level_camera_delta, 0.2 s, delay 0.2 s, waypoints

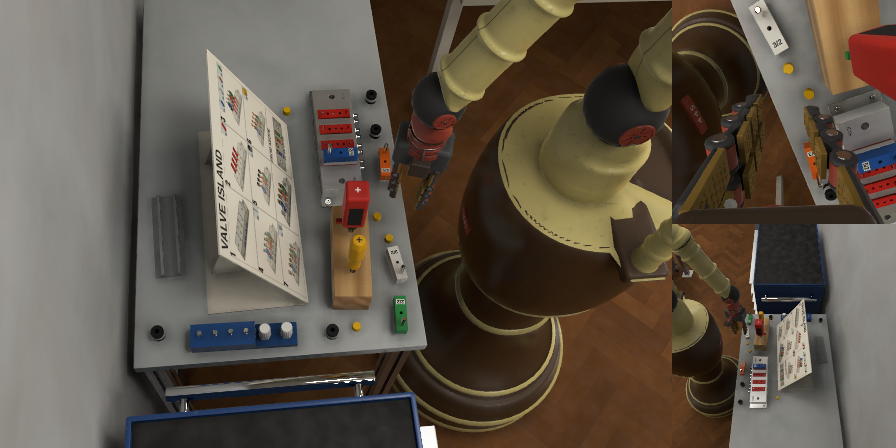R 209 1104 646, -1 100 2, -98 -1 21, 36. Base. Camera 1280, 6 89 46, 100 -7 0

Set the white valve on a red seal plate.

R499566425498449499500 B500500500
